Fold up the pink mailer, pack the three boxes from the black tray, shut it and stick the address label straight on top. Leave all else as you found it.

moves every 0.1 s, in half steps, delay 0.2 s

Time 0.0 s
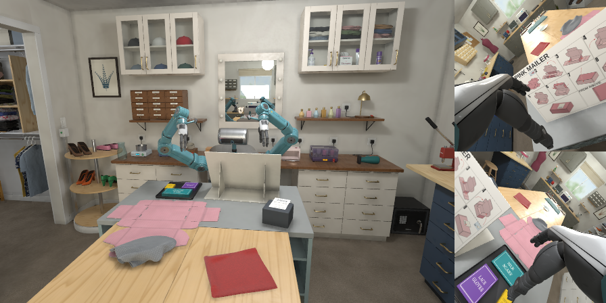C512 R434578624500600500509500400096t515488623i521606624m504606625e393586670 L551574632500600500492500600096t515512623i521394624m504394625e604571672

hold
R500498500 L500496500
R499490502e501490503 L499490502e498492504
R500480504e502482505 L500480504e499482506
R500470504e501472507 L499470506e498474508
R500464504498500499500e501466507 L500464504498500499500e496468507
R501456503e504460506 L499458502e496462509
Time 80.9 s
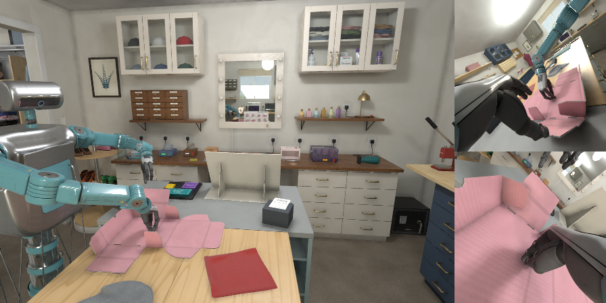C512 R415642501501600501523499597000t512545622i521546624m503547623e355572441 L397605556513589455455545577076t515499624i521408625m504408625e331572646

L483490458518472513500
L486490460518470513500
L488490461518470513500e549506468
L488490461518470513500
L486492460520470514500
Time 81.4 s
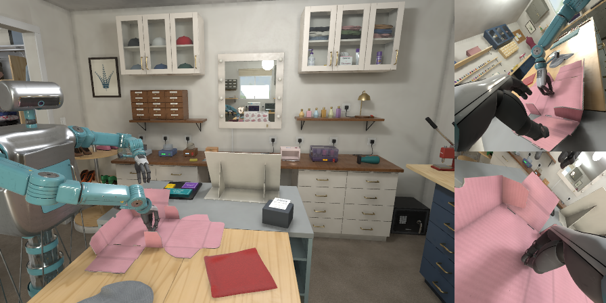C512 R415642501501600501523499597000t512545622i521546624m503547623e355572441 L393604549511594469438531572076t515499624i521408625m504408625e337571643

L486492460520472514500
L486492460518472513500
L485494459518472513500
L482498451521472512500
L481504439519474511500
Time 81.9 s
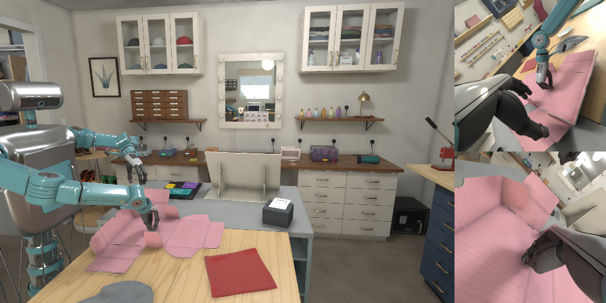C512 R415642501501600501523499597000t512545622i521546624m503547623e356572441 L389602539505599488418511556076t515499624i521408625m504408625e353574629

L480516423512484508500
L477530411
L475536405502500501500
L476538404e515516402
L476538404500500500500
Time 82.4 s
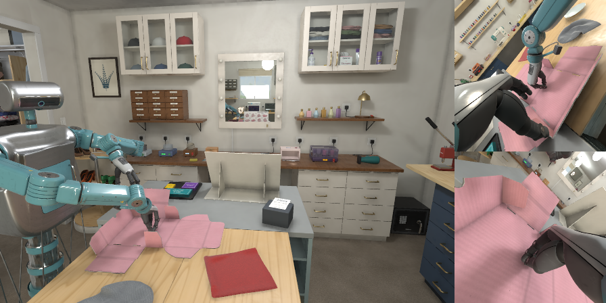C512 R415642501501600501523499597000t512545622i521546624m503547623e356572441 L382604521498600501409498541076t515499624i521408625m504408625e368576602

L477534411
L487522445
L498508481
hold
hold
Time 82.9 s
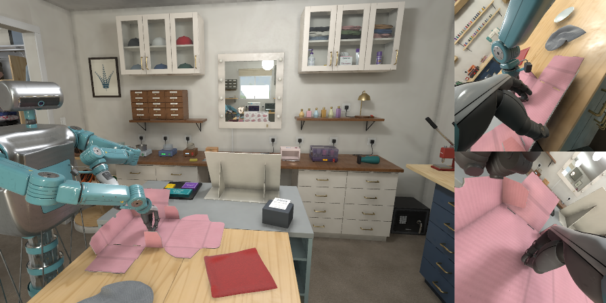C512 R415642501501600501523499597000t512545622i521546624m503547623e355572441 L376613498498600502409497541076t515499624i521408625m504408625e370580578

L502502501
hold
Re496516503
Re493530501
Re490542502
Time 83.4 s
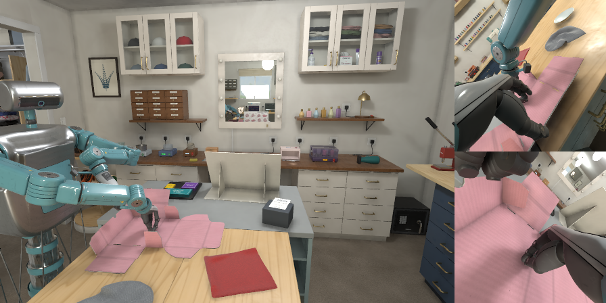C512 R415642501501600501523499597000t512545622i521546624m503547623e355572441 L376613499498600501409498541076t515499624i521408625m504408625e370580579

R498518499499500502500e488542505
Re488542507
Re487542509
Re488542512
Re487542514
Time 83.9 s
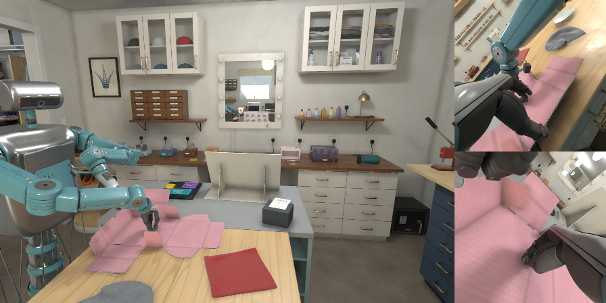C512 R415642501500600501523499597000t512546622i521546624m503547623e353581441 L376613499498600501409498541076t515499624i521408625m504408625e370580579

Re488536514
hold
hold
hold
R499518497 L499528506500496500500
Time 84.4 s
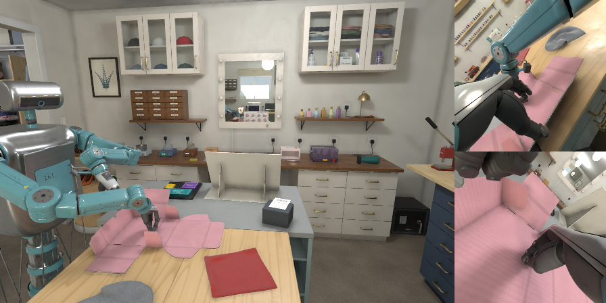C512 R415642501500600501523499597000t512546622i521546624m503547623e351587443 L376613499498600501409498541076t515499624i521408625m504408625e370580579

L494556513500494500500
L496570513500494500500
L500570509500496500500e488528514
L505570504
L511566501
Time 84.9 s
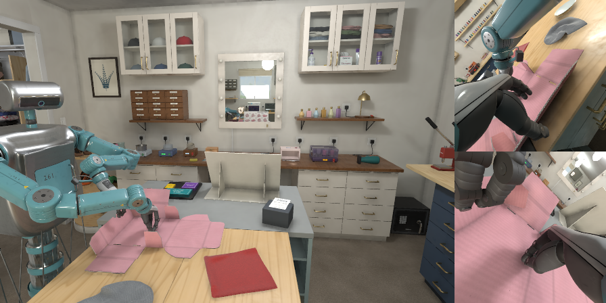C512 R415642501500600501523499597000t512546622i521546624m503547623e351587443 L375624501498600501407498538076t515499624i521408625m504408625e367585581

L535550497
L558534495
L568530493
L563534495
L540530495
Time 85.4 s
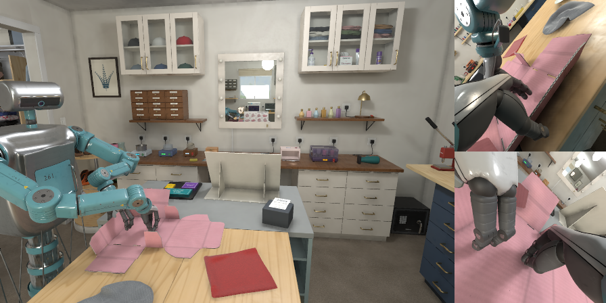C512 R415642501500600501523499597000t512546622i521546624m503547623e351587443 L385638500498600501407497537076t515499624i521408625m504408625e365590583

L516524499e499502497
L504522500
R499512497t507526486 L504526500
R497476492t506518491i499490494m502497497 L504526502m501497501
R497434483t503496503i500504502m502503502 Lt499496500
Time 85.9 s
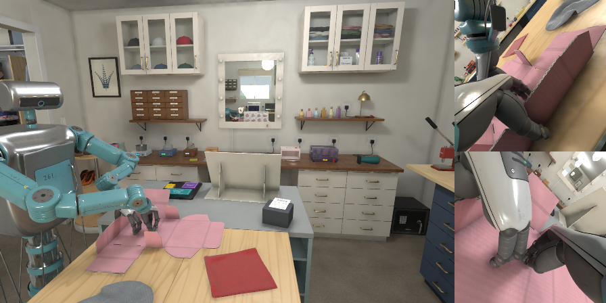C512 R415642501501600501523499597000t512546622i521546624m502547624e351587443 L390642499500600500407500537077t515501624i521408625m503410624e365590582

R500406469t504500501i501499500m502500501 Lt499496501m501496502
R492410458t505507498i502492497m501496499 Lt499496501m501495502
R480426450503508499500t503504498i500495498m500499499
R467446446508518497500t502496500i500504500m500507500 Lm502495502
R454476448512524495500t502490501i500509500m500508499 Lm502494502
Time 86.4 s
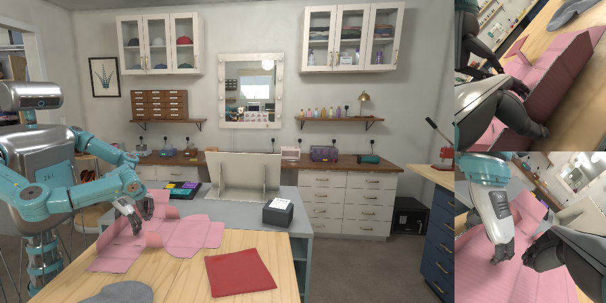C512 R413623494501600500524500597000t513544623i521550625m504550625e350581434 L390642499501600500407501537076t515500624i521408625m504410624e365591582

R450496453513528491500t502490501i500510500m500509500 Lt500496500
R445506457515530492500t501493501i500507500e419514416 Lm502493502
R445506457515532492500
R445508457515532492500 Lt499498501
R445508457515530492500 Lm501492502
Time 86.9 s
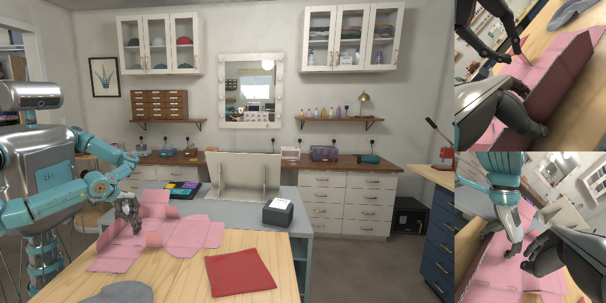C512 R399618482510599510546487588011t515534624i521560625m504560625e334583411 L390642499501600500407501537074t515498624i521408625m504410625e365591582

R444506459515530492500 Lm501491502
R445506457515530492500
R445508457513532491500
R444510459512530493500 Lm502491502
R436520466512526495500
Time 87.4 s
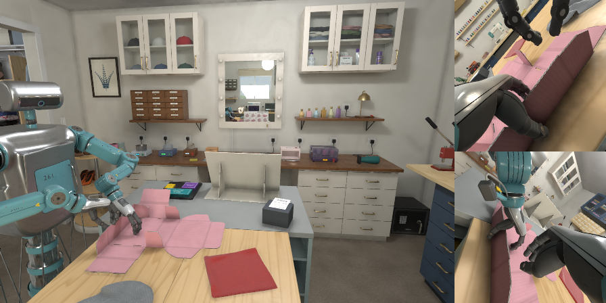C512 R384619471523596518567471568012t515533624i521560625m504560625e309582395 L390642499501600500407501537075t515498625i521408625m504409625e365591582

R430536475509520495500 Lt500498500m502490502
R447562490506510496500
R474580498
R513560491499498502500 Lt500499500
R543526481499494502500 Lm501489502
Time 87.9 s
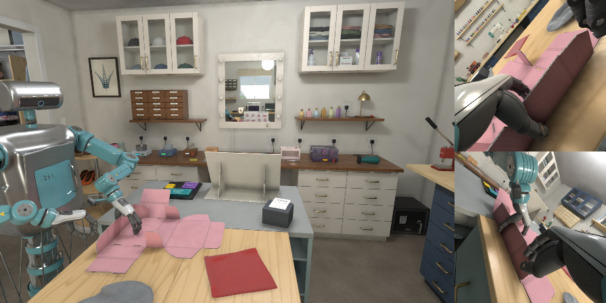C512 R368629465532592521576462552012t515533624i521560625m504560625e288578389 L390642499501600500407501537074t515497625i521408625m504409625e365591582

R549504482499488502500 Lt499500500
R540500491498484504500
R538500496498482504500
R537502498498482504500 Lt500501499m501489501
R537502502498480504500
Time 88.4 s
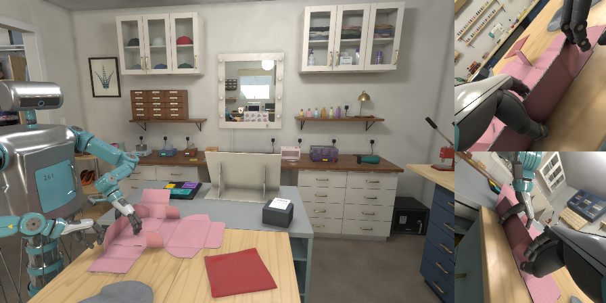C512 R376634462528593523571464560012t515533624i521560625m504559625e294579390 L390642499502600500407502537075t515498625i521408625m504408625e365591582

R535502506496480503500m500502501
R535502510497480501500 Lm501488501
R531502513499480502500
R529502519498478504500 Lt500500501
R527504522496478503500
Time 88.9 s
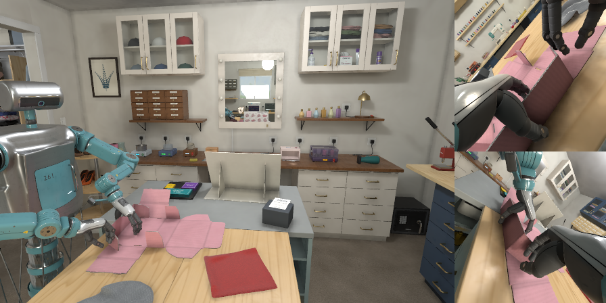C512 R384634464522594526560466573012t515533624i521560625m504560625e306576391 L390642499502600500407502537075t515499624i521408625m504408625e365591582

R526506524497476501500e542514523
R523506525496476503500
R517504529496476505500 Lm500488502
R513504533494476504500m500499499 Lt501499500
R508506533492476503500
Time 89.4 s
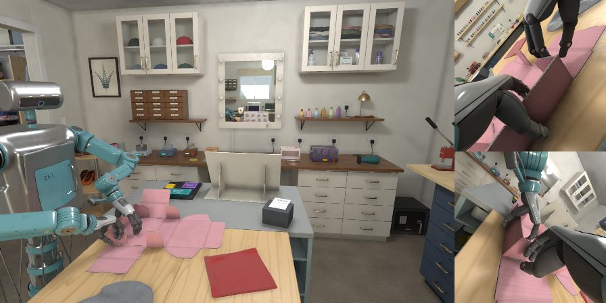C512 R390634471513595527542470586012t515533624i521559625m504561626e318581398 L390642499502600500407502537076t515499624i521408625m504408625e365591582

R506506532489478504500
R498506541487480505500i500502501
R484506550486484506500
R473504545489490504500 Lm501487501
R473502531
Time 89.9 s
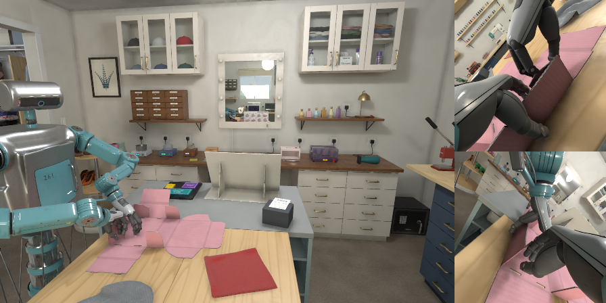C512 R390635480506598520526479594012t515533624i521561626m504560625e327582404 L390642499502600499407502537075t515499624i521408625m504408625e365591582

R483502516
R493504505i501502500 Lt499499500
R514504485504498502500 Lt499497501
R532502462507500499500i502504501
R530500452511510496500i501503500 Lt499497501m501489502
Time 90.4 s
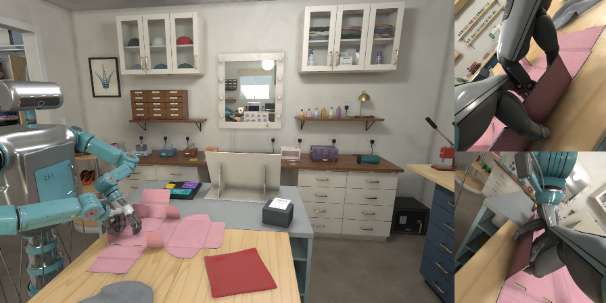C512 R386635485505598517524482595011t515533624i520558625m504560625e329581406 L390642499502600499407502537079t516501624i521408625m504406625e365591582

R518500455511520496500e469498476 Lt499498500
R509500460511524496500i500501500e465492472
R504498460511524496500
R495492451508526497500i500499500 Lt500499500
R490478448508528497500t500496500i500502500m500504500
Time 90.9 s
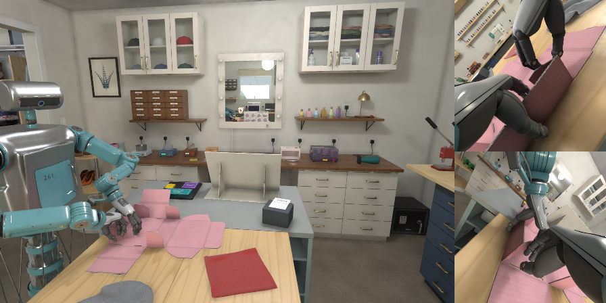C512 R390635474510596525536473589013t515533624i522563625m504560625e323581401 L390642499502600499407502537075t515498625i521408625m504408625e365591582

R499446462505520498500t500491500i500507500m500509501
R514420480504510502500t500486500i500513500m500514501 Lt501500500
R526430493508508511500t500483500i499516500m500517500
R528460498516514521500t500482500i499517500m500517500 Lt500501500
R529482501521518526500t500483500i500515500m500516500
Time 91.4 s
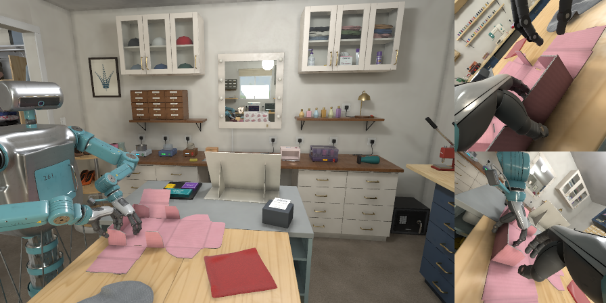C512 R391620466514595529552468579040t515520624i521575626m504574626e314574394 L390642499502600499407502537075t515498625i521408625m504408625e365591582

R526494502521518526500t500489500i500510500
R526498502519520525500
R526500502519520525500
R524498501521520526500e516500508 Lm501487501
R523500503521518526500
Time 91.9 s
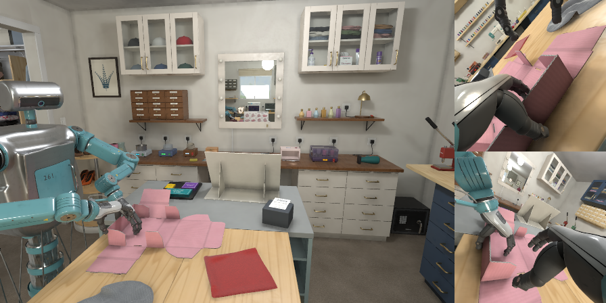C512 R397616467499589545572469562072t515503624i521590626m504590626e319575396 L390642499502600499407502537076t515499625i521408625m504408625e365591582

R526498502521518526500
R526498502521520526500
R523500503519520525500
R521500502517518524500 Lt500500499
R515500501511512514500
